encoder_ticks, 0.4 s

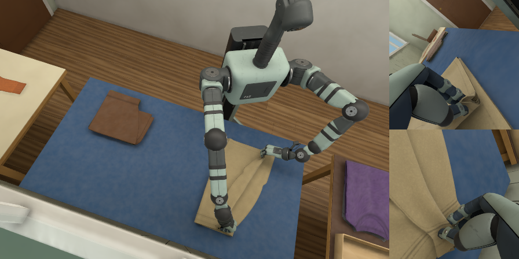R joints 102 11 8 50 -8 -35 -68, 658 -235 35, 3 -32 -95, 50 82 -27, 0, tips 16 32 104, 18 46 105, 3 39 106, -10 38 103. L joints 112 22 20 107 -19 -38 -119, 347 63 42, -13 -25 -96, 50 82 -29, 0, tips 9 -28 104, 18 -38 104, 3 -40 106, -11 -40 103. Torso joints 721. Base. Camera 661 -458 1175, -40 14 -91, 18 98 7
3210,2168,2139,2620,1953,1653,1275,0,16,32,104,18,46,105,3,39,106,-10,38,103,3317,2297,2278,3265,1831,1610,699,0,9,-28,104,18,-38,104,3,-40,106,-11,-40,103,721,0,0,2048

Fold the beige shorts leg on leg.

3185,2169,2151,2596,1946,1657,1277,0,19,70,79,16,23,93,5,26,97,-10,38,103,3295,2303,2275,3241,1850,1608,670,0,18,-68,81,14,-16,90,5,-26,97,-10,-38,103,721,0,0,2048
